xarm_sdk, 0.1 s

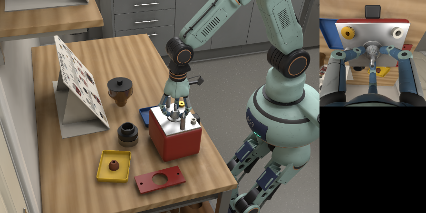R 426 -13 167, 0 -1 -100, 52 85 -1, 39, tips 0 -28 145, 24 13 145, -23 14 146. Base. Camera 895 928 1002, -31 -73 -61, -92 38 2
arm.set_servo_cartesian([426.4, -12.8, 167.4, -179.7, 0.4, 148.7])
arm.set_gripper_position(235)
arm.move_thumb(0.0, -28.4, 145.4)
arm.move_index(24.0, 13.4, 145.3)
arm.move_middle(-23.2, 13.8, 145.5)
base.move(0.0, 0.0, 0.0)

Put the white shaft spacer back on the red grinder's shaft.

arm.set_servo_cartesian([424.9, -11.1, 195.4, -179.7, 0.4, 147.7])
arm.set_gripper_position(206)
arm.move_thumb(0.0, -26.2, 146.4)
arm.move_index(21.9, 12.3, 146.3)
arm.move_middle(-20.9, 11.7, 146.5)
base.move(-0.1, 0.0, 0.0)
